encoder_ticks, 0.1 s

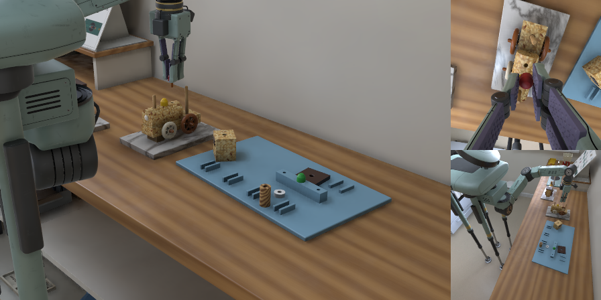R joints -82 110 73 90 69 106 -33, 645 279 173, 0 0 -100, 33 -94 0, 16. Torso joints 618. Base. Camera -169 -967 632, 56 72 -41, 79 -62 1
1111,3301,2882,3073,2834,3250,1675,16,618,0,0,2048

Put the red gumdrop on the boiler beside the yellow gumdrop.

1109,3298,2883,3078,2836,3247,1673,14,618,0,0,2048
